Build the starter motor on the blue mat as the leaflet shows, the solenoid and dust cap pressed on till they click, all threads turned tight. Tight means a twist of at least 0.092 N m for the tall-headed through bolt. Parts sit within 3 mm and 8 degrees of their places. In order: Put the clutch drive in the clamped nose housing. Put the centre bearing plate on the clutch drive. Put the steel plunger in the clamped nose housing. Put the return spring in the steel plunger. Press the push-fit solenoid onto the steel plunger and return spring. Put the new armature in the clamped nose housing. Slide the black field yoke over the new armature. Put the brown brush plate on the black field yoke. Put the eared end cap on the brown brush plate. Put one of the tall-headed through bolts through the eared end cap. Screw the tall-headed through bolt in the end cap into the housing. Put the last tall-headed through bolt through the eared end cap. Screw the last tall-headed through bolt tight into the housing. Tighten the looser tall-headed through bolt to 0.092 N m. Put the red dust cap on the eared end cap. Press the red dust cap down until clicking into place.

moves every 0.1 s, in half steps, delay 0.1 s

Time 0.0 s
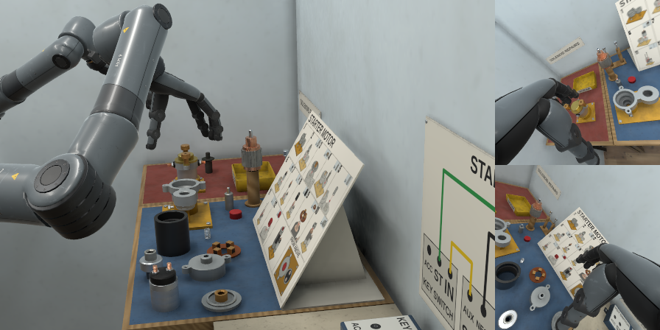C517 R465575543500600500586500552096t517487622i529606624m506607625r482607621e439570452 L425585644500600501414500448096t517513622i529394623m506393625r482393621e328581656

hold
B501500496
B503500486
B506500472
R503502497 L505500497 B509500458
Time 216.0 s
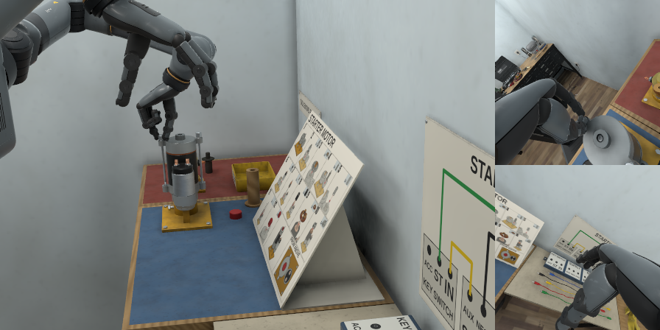C517 R470540467500600500600500494096t517487622i529606623m506607625r482607621e397535407 L442596628500600500597500477003t516467623i525441625m506455564r486458557e393523652

L503500500500442500500t500503500i500498500
L503500500500422500500i500497499
L502500501498408499500
L502500501497404500500
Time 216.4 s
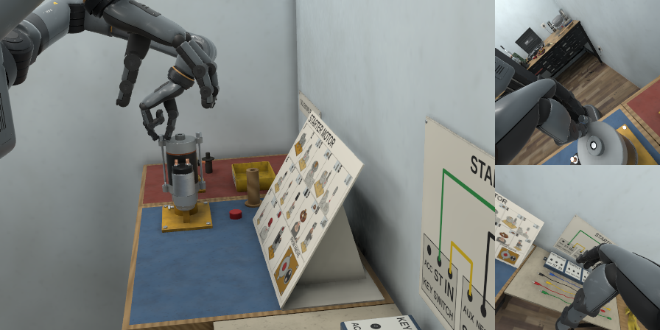C517 R470540467500600500600500494096t517487622i529606623m506607625r482607621e397535407 L443596628500600500597500525007t516470623i525438624m506455564r486458556e390523652

L502498501497402500500m500501505r500501504
L502500501498402499500t500501500i500499501m500500506r500502506
L500500503498402499500i500499501m500500506r500502508
L500498503498400499500m500500506
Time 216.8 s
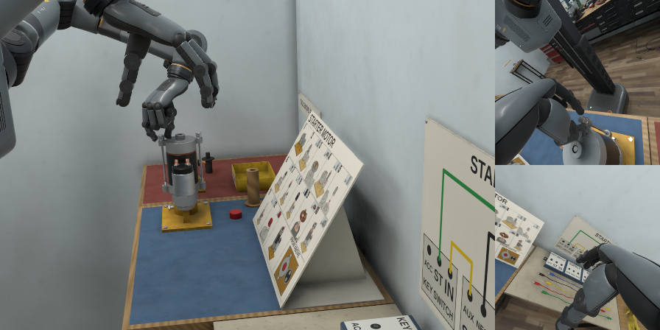C517 R470540467500600500600500494096t517487622i529606623m506607625r482607621e397535408 L443596628500600500554500584008t516471623i525437625m506456569r487459561e379518653

L499500504498400499500t501501500m500501505r500500504e430466487
L499500504498402499500
L500498503498402499500m500500502
L498500503498402499500r500500501e426468472
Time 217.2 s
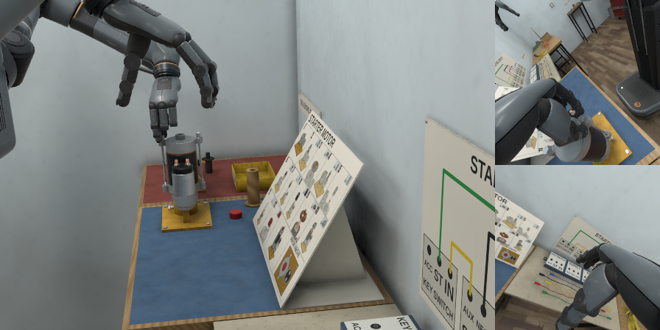C517 R470540467500600500600500494096t517487622i529606623m506607625r482607621e397535408 L443596628500600500481500598008t517472623i525436625m506456574r487460566e364510649

L498500503498402499500
L498498503498402499500
L496500502500408500500
L498500499501444498500
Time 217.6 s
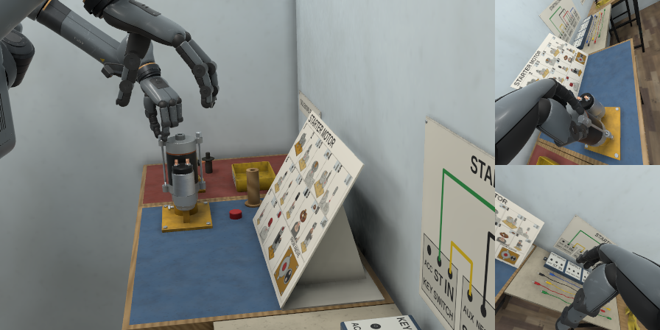C517 R470540467500600500600500494096t517487622i529606623m506607625r482607621e397535408 L443596629499600500419500559009t517472623i525436625m506456575r487460567e351502641

L500500497500482497500
hold
hold
hold
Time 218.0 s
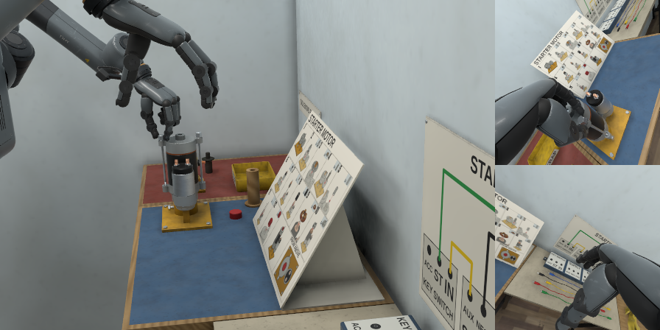C517 R470540467500600500600500494096t517487622i529606623m506607625r482607621e397535408 L443596629500600500411501545009t517472623i525436625m506456575r487460567e350501640

hold
L498500499502502501500t500496500i500505500
L498500499502504501500
L500500500500508500500t500496500i500506500
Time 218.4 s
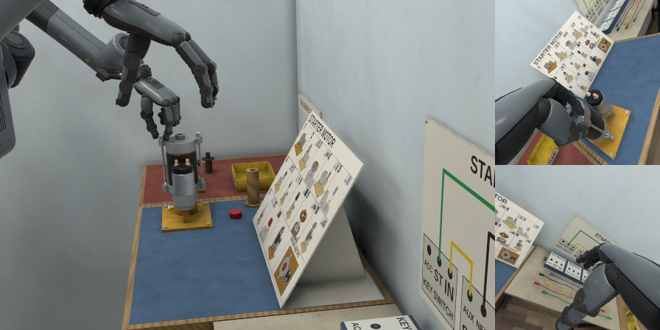C517 R470540467500600500600500494096t517487622i529606623m506607625r482607621e397535408 L443596629500600500411500546006t517470623i525438625m506456575r487460567e350501640

L502500501500514500500t500496500i500502499
L499500502500528500500
L500500500500548500500t500496499i499507498m500500499r500500499
L501500498500572500500t501491497i499515495m500500497r500500497e536534532
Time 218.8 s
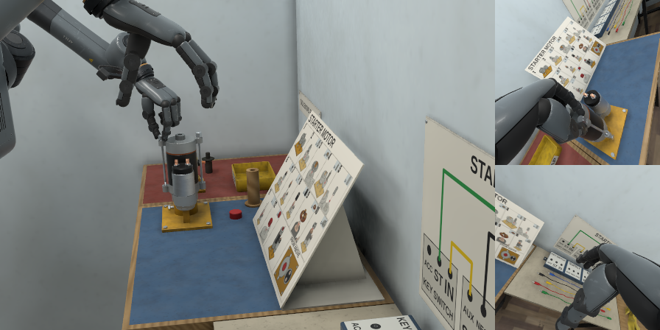C517 R470540467500600500600500494096t517487622i529606623m506607625r482607621e397535407 L443596629500600500420500561003t517467624i525439625m506456575r487460567e352504643

L502500497502590501500t501485495i498519493
L504500498503598500500m500500497r500500497
L504500498500600500500t502484495m500500497r500500497
L504500498500602500500m500500497r500500497
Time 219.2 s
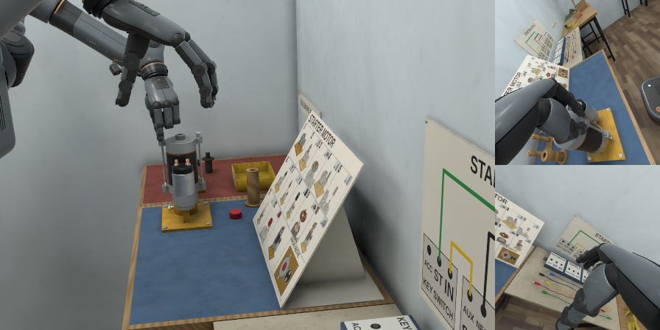C517 R470540467500600500600500494096t517487622i529606623m506607625r482607621e397535408 L443596628500600500476500597000t516467623i524444624m506456571r487460563e366511650

L504500495503602500500m500500497r500500497
R501500498 L504500495503602500500m500500497r500500497
L503500492502602501500
L503500492502602501500t503484494m500500497r500499497
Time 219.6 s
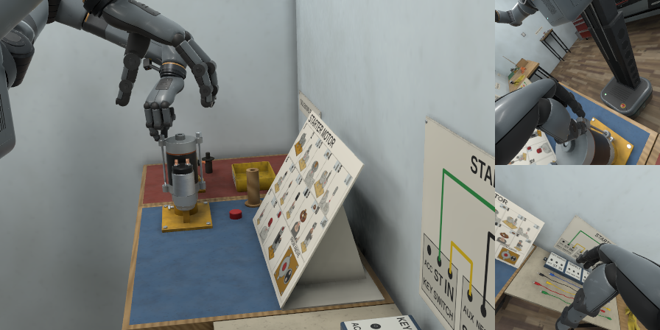C517 R470540468500600500600500494096t517487622i529606623m506607625r482607621e397535408 L442596629500600500551500586000t516467623i524444624m506456568r487460559e381519653

L502500491503602500500
R501502496 L500500493501602498500
L499500492501602498500i499514494m500499498r500499499e538508493
L499500492503602500500
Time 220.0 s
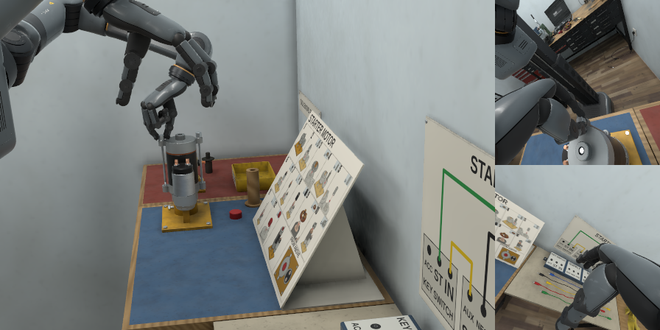C517 R470540467500600500600500494096t517487622i529606623m506607625r482607621e396535407 L442596629500600499599500516000t517467623i524444624m506456565r487458557e391523652

R500500497 L499500492503596500500
L499500492500560500500
R498500499
hold
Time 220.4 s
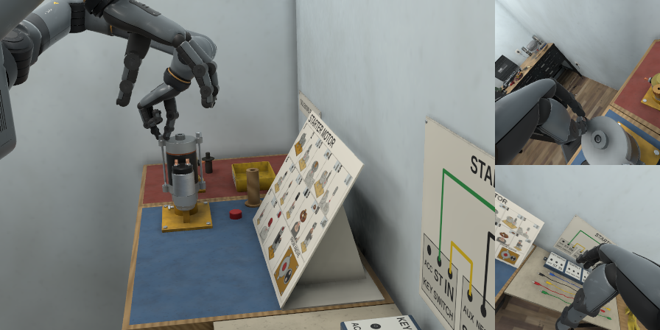C517 R470540467500600500600500494096t517487622i529606623m506607625r482607621e397535407 L442596629500600500596500471001t517466623i524444624m506455564r487458557e393523652

R500500497
L500498497500500500500
hold
hold
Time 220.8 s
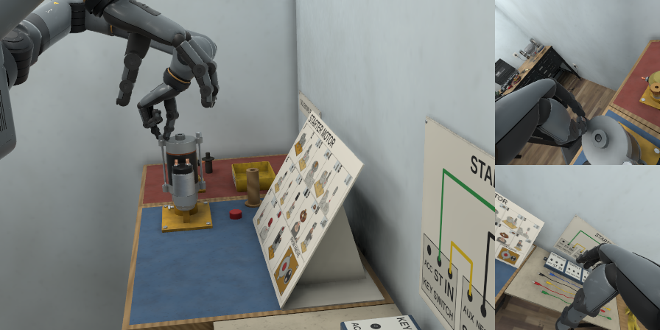C517 R470540467500600500600500494096t517487622i529606623m506607625r482607621e397535408 L443596629499600500596501471000t517466623i524444624m506455564r487458557e393523652

hold
L498500499500500500500
hold
hold
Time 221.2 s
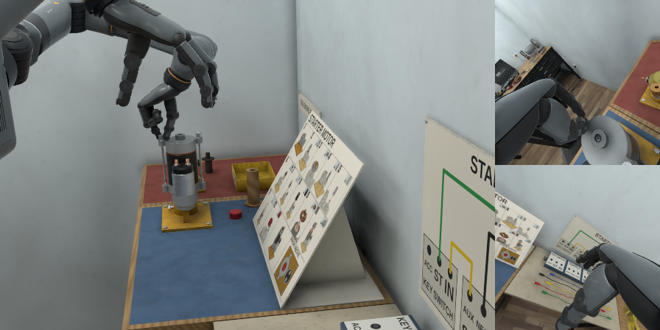C517 R470540467500600500600500494096t517487622i529606623m506607625r482607621e397535408 L443596629499600500596501471000t516466623i524444624m506455564r487458557e393523652

hold
L498500499500500500500
hold
hold
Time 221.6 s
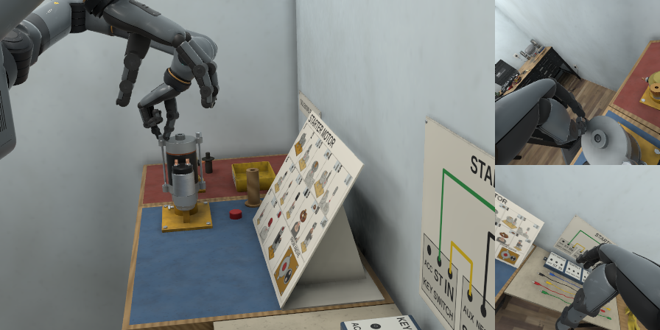C517 R470540467500600500600500494096t517487622i529606623m506607625r482607621e397535408 L443596629498600500596501471000t516466623i524444624m506455564r487458557e393523652

hold
hold
L498500493500498497500t502491497i500508497
L497500488500494497500t500499500i500501500
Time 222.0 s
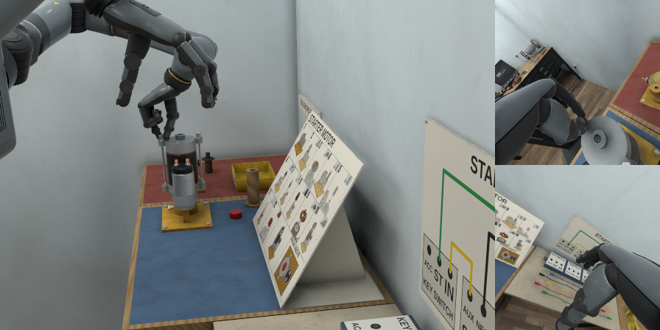C517 R470540467500600500600500494096t517487622i529606623m506607625r482607621e397535408 L443596629499600500596501472000t516466623i524444624m506455564r487458557e393523652

L497498488500490497500t500501500i500499500
L497500490498484499500t499501500i500499500
L500500490500464500500t499501499i500499499
R499500494 L502498494500442500500t500502499i500499499
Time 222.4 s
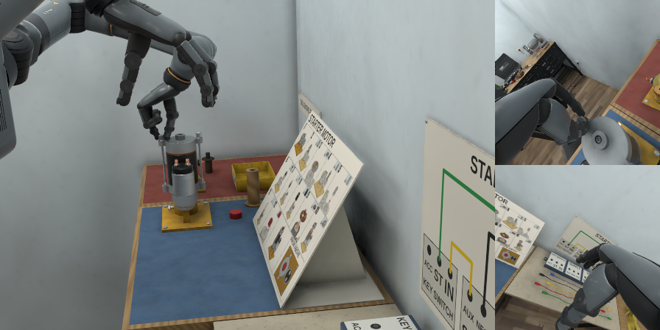C517 R470540468500600500600500494096t517487622i529606623m506607625r482607621e397535408 L442596628500600500598500482004t516469623i525441625m506455564r487458557e393523652

L504500498498422499500t500503500i500499499
L503502502497408500500t500501500
R499500504 L501500506497402500500i500499500
L501500506500400500500i500499500m500500501r500500501
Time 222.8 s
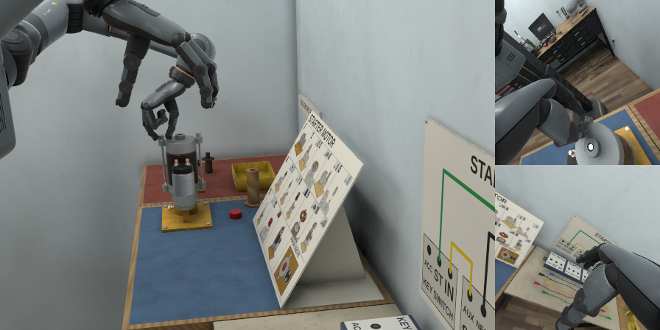C517 R470540467500600500600500494096t517487622i529606623m506607625r482607621e396535407 L443596627500600500591500542007t516470623i525439624m506455564r487458557e388522653

L500498503500400500500i500499500
L502498501497402500500i500499500m500501503r500501502
L500500503498402499500t500501501i500498501m500501505r500501505
L501500506498402499500m500501506r500501505e426468490
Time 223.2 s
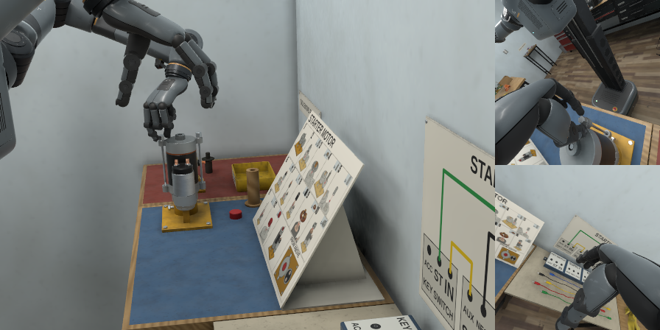C517 R470540467500600500600500494096t517487622i529606623m506607625r482607621e397535407 L443596628499600500537500593006t516470622i525438624m506456566r487458558e375516652

L501500506498402499500t501501501m500500506r500501506
L499500504498402499500i500499500m500500505r500501505
L495500504498402499500m500500504
L496498502498400499500
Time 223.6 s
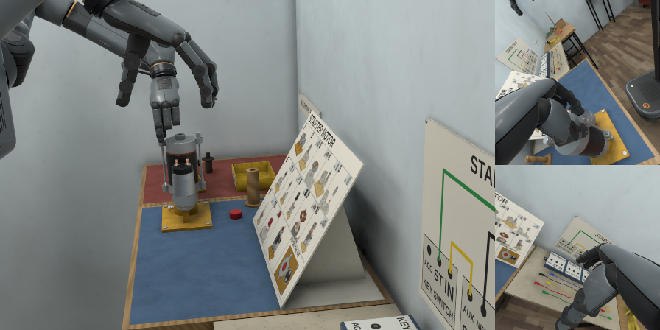C517 R470540467500600500600500494096t517487622i529606623m506607625r482607621e397535408 L444596629499600500463500593008t517471624i525436625m506456573r487460565e360509647

L496498502498402499500r500500501
L496500502501408498500
L497500500501444498500
L501500498500482497500
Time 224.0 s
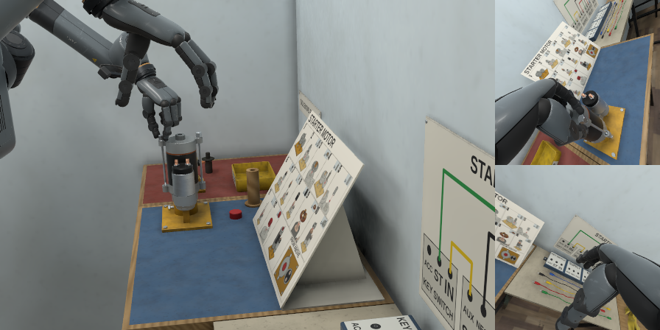C517 R470540467500600500600500494096t517487622i529606623m506607625r482607621e397535408 L443596629500600500412500548008t517471624i525436625m506456574r487460566e350501640

hold
hold
hold
hold
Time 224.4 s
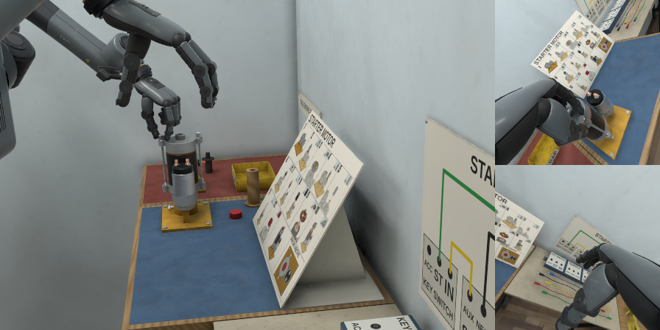C517 R470540467500600500600500494096t517487622i529606623m506607625r482607621e397535408 L443596629501600500411501545008t517471624i525436625m506456574r487460567e350501640

L497498498500496500500t500495500i500505500
L496500499500494500500
L497500500t500495500i500505500
L500500500500502500500t500495500i500505500
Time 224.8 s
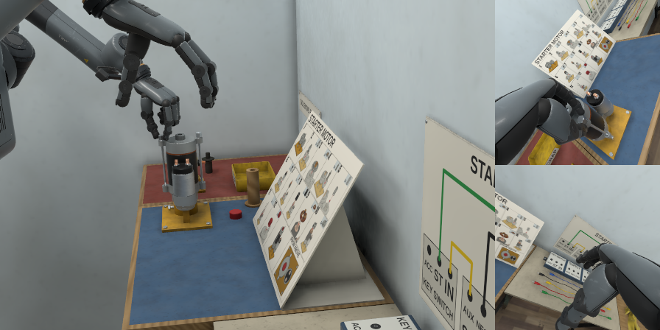C517 R470540467500600500600500494096t517487622i529606623m506607625r482607621e397535407 L443596629501600500410501543003t517467624i525440625m506456574r487460567e349501639

L500500500502508501500t500499500i500502500
L502500501502516501500t501488496i499513495m500500499r500500499
L501500498500548500500t503476490i498524488m500500497r500500497
L501500498500584500500t503476490i498525488
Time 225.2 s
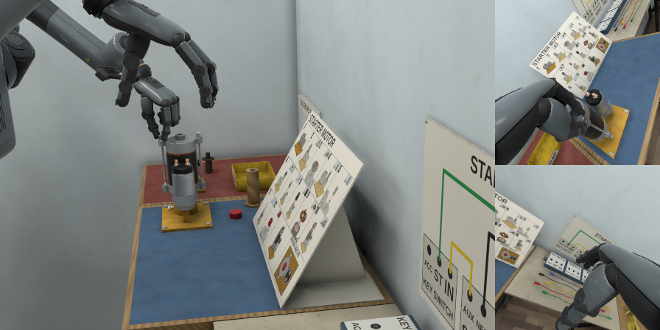C517 R470540467500600500600500494096t517487622i529606623m506607625r482607621e397535407 L443596629500600500415500553000t516465623i524442625m506456574r487460566e351503641

L503500500500600500500i498523488m500500497r500500497e556542542
L504500498502602501500t506475489i498525487m500500497r500500497
L504498495503602500500t507472487i498528484m500500497r500500497
L501498496502604501500t508471486i498529484m500500497r500500497
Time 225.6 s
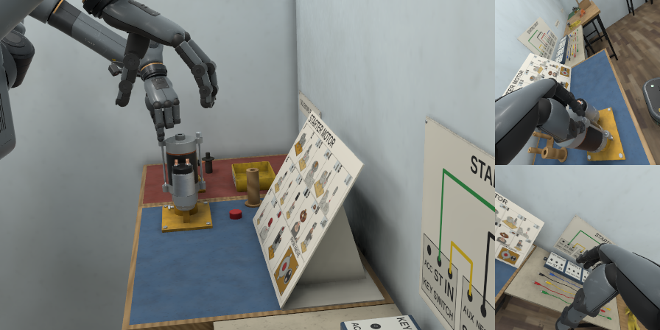C517 R470540467500600500600500494096t517487622i529606623m506607625r482607621e397535408 L443596629500600500474500597000t514464623i524443624m506456570r487460562e365511650

L502500494502602501500m500500497r500500497
L502500494502602501500m500500497
R500500497 L500498493503604500500m500500497r500499498
L499498492503602500500
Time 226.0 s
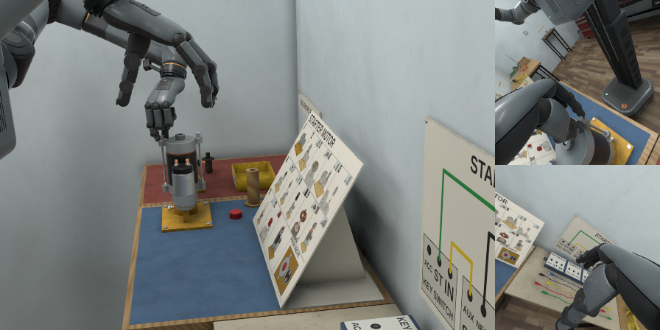C517 R470540468500600500600500494096t517487622i529606623m506607625r482607621e397535408 L443596629500600500550500587000t514464623i524444624m506456566r487460559e381519653

L500498493503588500500t509470486m500499498r500499499
L500498493502574501500
L498498493501570498500r500499499
L498500493501570498500e524502495
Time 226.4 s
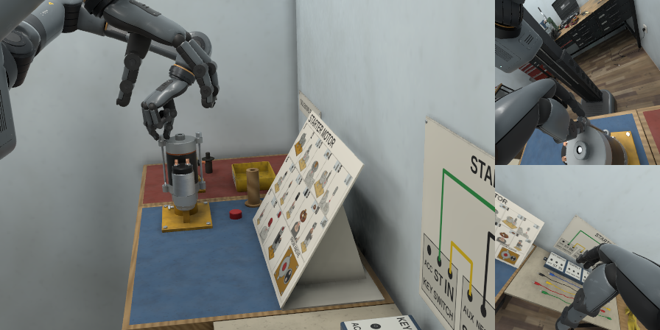C517 R470540467500600500600500494096t517487622i529606623m506607625r482607621e397535408 L443596629500600500592500540000t514464623i524444624m506455564r487459558e389523653

L498500493503568500500
L498498493503564500500
L499498494500540500500
L499500494500514500500
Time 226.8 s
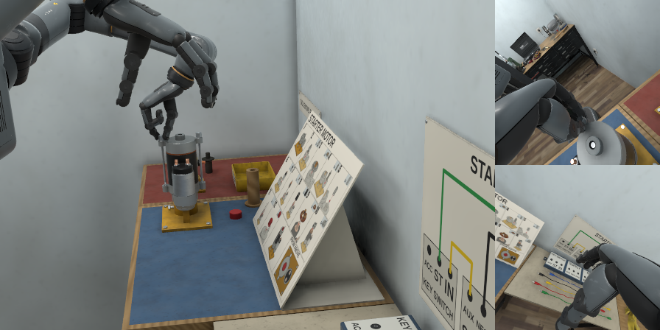C517 R470540467500600500600500494096t517487622i529606623m506607625r482607621e397535408 L442596628500600500600500493000t516464623i524443624m506455564r487458557e392523652

hold
hold
L500498497500500500500
hold
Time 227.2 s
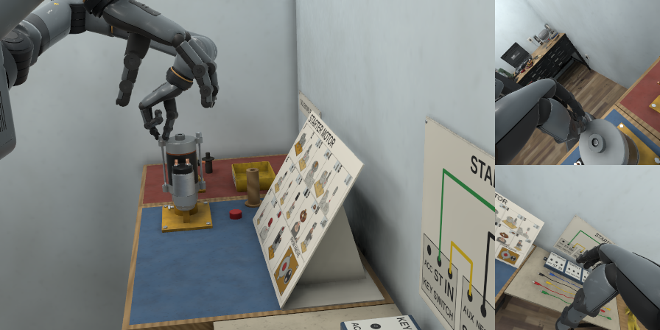C517 R470540467500600500600500494096t517487622i529606623m506607625r482607621e397535408 L442596629499600500599501490000t516464623i524443624m506455564r487458557e393524652

L500500497
hold
L498500499500500500500
R500500500
hold
Lt509470485m500500499r500499499
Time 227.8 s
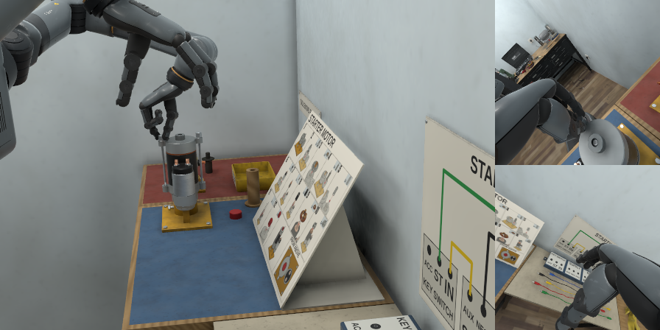C517 R470540467500600500600500494096t517487622i529606623m506607625r482607621e397535408 L442596629499600500600501490000t516464623i524443624m506455563r486457556e393524652

Lt508471487i498527485
L500498497t504485495i499514494
L499498494500498497500t499500500i500501500m500500501r500501501
L499500494500496497500t499501500i500499500m500500501
L499500494501496498500t499502500i500499500
L501500496500492500500t500502499i500499499
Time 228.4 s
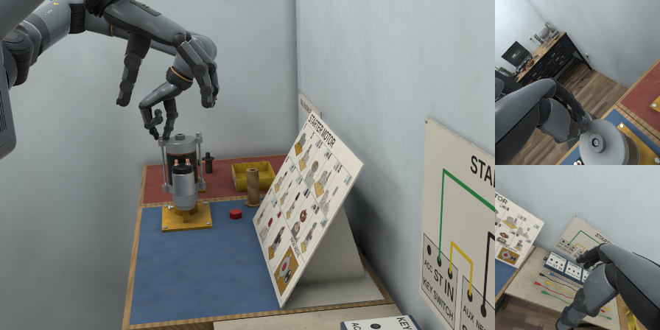C517 R470540468500600500600500494096t517487622i529606623m506607625r482607621e397535408 L442596628500600500600500492002t515466623i525441625m506455564r487458557e392523652

L502498497500488500500t500503500i500498500
L501500498500472500500t501505500i500495500m500501504r500501504
L502500501500450500500i500495500m500500506r500501505
L502500504498426499500t501502501m500500506r500501505
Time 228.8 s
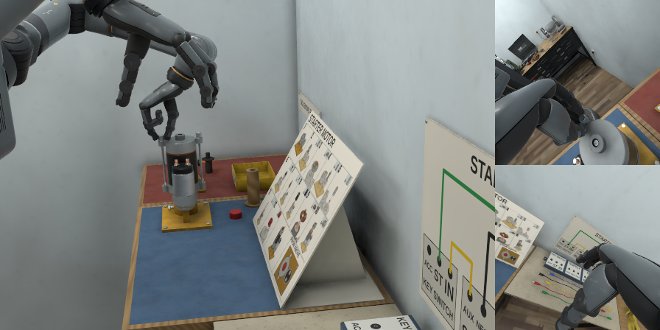C517 R470540467500600500600500494096t517487622i529606623m506607625r482607621e397535408 L443596627500600500600500509007t515470623i525437625m506456566r487459559e391524652

L500500503497408500500t501501500i500499500m500500506r500501505
L500498503497398500500t501500500i500501500m500501505r500501504
L500498503497394500500t501500500r500500503
L500500503497392500500m500500502r500500502
